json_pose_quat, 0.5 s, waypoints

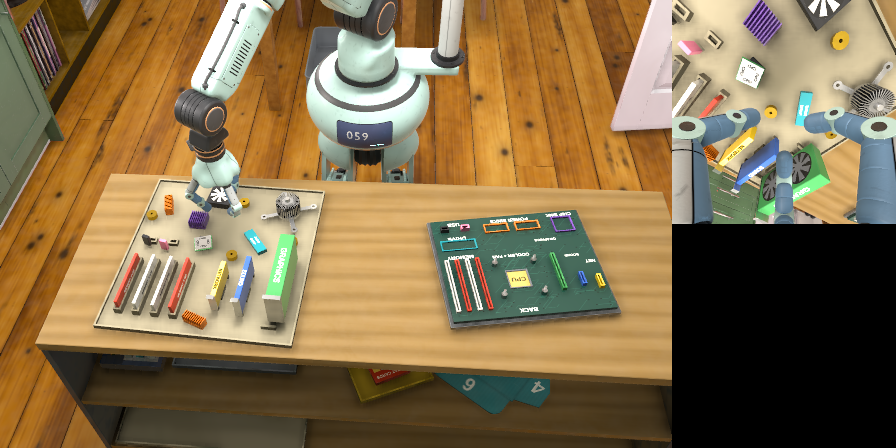R 484 -280 131, 0 1 -100, -21 98 1, 47, tips 0 -35 142, 26 15 135, -26 15 135. Base. Camera 1474 85 1176, -67 -9 -74, -8 100 -4
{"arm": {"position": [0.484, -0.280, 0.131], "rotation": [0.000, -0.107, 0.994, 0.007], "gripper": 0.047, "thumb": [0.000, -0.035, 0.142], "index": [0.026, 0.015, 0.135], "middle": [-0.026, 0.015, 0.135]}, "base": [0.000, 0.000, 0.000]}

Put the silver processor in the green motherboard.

{"arm": {"position": [0.494, -0.336, 0.056], "rotation": [0.002, -0.130, 0.992, 0.003], "gripper": 0.055, "thumb": [0.000, -0.036, 0.137], "index": [0.031, 0.018, 0.137], "middle": [-0.031, 0.018, 0.137]}}
